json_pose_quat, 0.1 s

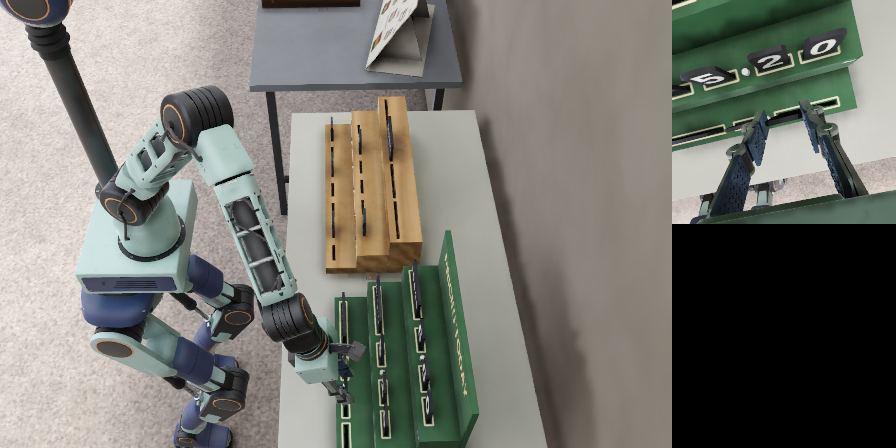R 455 -348 146, 32 1 -95, 1 -100 -1, 43. Base. Camera 447 -860 1310, 0 61 -79, 100 -1 -1
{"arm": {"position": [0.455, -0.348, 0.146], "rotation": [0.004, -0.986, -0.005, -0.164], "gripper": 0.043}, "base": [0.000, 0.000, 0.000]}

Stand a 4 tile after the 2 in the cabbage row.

{"arm": {"position": [0.456, -0.349, 0.131], "rotation": [0.001, -0.986, -0.004, -0.165], "gripper": 0.037}}
